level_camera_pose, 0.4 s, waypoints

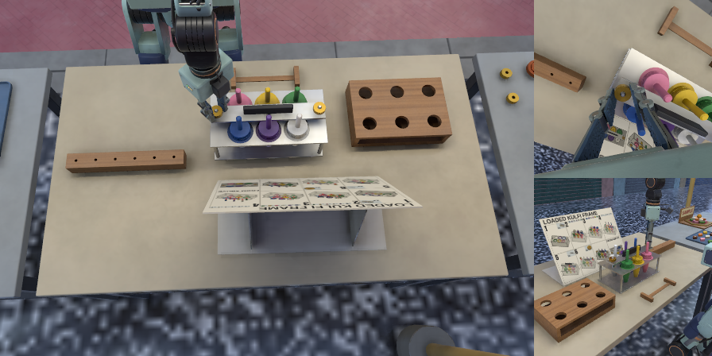R -117 874 467, 0 100 0, 71 0 71, 28. Base. Camera 1022, 1 95 32, 100 -1 0
R471718367500600500571500571028 B500500500

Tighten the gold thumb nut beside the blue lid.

R471718367500600500570500571040
